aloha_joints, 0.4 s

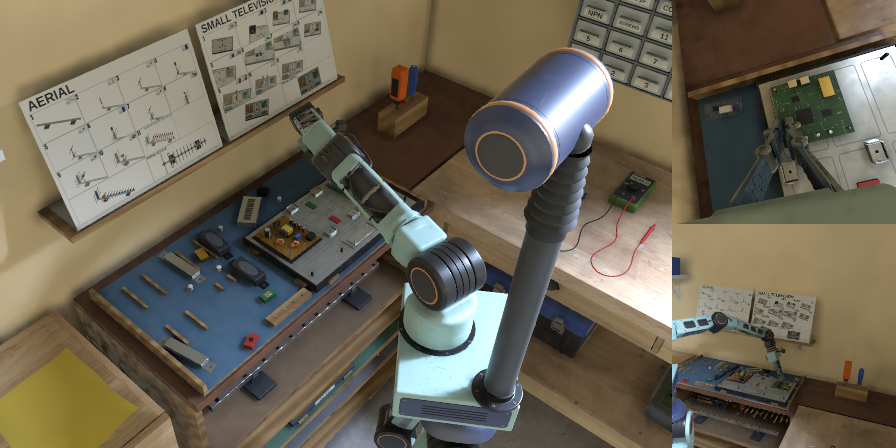R joints 47 83 -38 38 16 55 65, 323 -683 69, -24 -35 -91, -83 55 1, 7. Torso joints 439. Base. Camera 126 856 1299, 9 -73 -68, -99 -14 1
[0.823, 1.444, -0.655, 0.658, 0.285, 0.956, 1.129, 0.05, 0.439, 0.000, 0.000, 0.000]

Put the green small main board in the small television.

[0.824, 1.449, -0.654, 0.656, 0.285, 0.953, 1.130, 0.16, 0.439, 0.000, 0.000, 0.000]
